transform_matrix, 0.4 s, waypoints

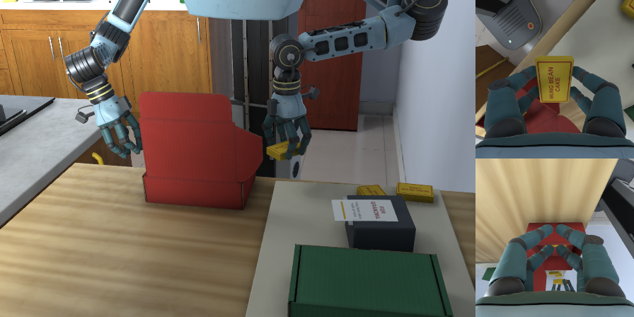R 450 -108 102, -10 36 -93, -97 -25 0, 3, tips 18 -10 131, 19 9 131, -19 10 131, -19 -9 131. L 326 242 114, 1 1 -100, 51 86 1, 45, tips 18 30 131, 19 -31 131, -19 -31 131, -19 30 131. Base. Camera 1336 633 616, -80 -41 -44, -44 90 -3
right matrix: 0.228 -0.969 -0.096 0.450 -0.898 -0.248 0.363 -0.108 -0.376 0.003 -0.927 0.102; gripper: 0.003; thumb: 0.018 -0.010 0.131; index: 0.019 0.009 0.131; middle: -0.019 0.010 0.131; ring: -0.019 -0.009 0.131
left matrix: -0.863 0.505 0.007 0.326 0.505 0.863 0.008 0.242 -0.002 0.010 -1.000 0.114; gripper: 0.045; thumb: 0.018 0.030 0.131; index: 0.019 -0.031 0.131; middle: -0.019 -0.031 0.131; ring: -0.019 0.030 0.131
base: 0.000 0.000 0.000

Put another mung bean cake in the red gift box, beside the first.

right matrix: 0.229 -0.969 -0.097 0.450 -0.899 -0.248 0.361 -0.108 -0.374 0.005 -0.927 0.102; gripper: 0.004; index: 0.019 0.010 0.131
left matrix: -0.997 0.078 -0.004 0.325 0.078 0.997 -0.004 0.152 0.004 -0.004 -1.000 0.114; gripper: 0.030; thumb: 0.018 0.020 0.129; index: 0.019 -0.015 0.127; middle: -0.019 -0.015 0.127; ring: -0.019 0.014 0.127
